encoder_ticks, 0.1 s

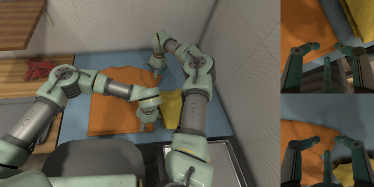R joints 95 25 -118 54 -95 85 -46, 642 -259 46, 0 0 -100, -69 -72 0, 42, tips 0 -29 146, 25 15 147, -25 15 147. L joints 88 -16 -99 90 -122 98 -11, 343 -184 51, 0 0 -100, 5 -100 0, 42, tips 0 29 147, 25 -15 146, -25 -15 146. Torso joints 304. Base. Camera 93 -147 729, 52 -1 -86, -3 -100 0
3125,2328,706,2661,962,3019,1529,42,0,-29,146,25,15,147,-25,15,147,3050,1870,920,3072,659,3160,1922,42,0,29,147,25,-15,146,-25,-15,146,304,0,0,2048

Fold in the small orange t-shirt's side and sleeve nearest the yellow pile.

3117,2326,707,2657,962,3012,1530,42,0,-29,146,26,14,146,-26,14,146,3038,1866,909,3066,650,3151,1930,42,0,29,147,26,-15,147,-26,-15,147,304,0,0,2048
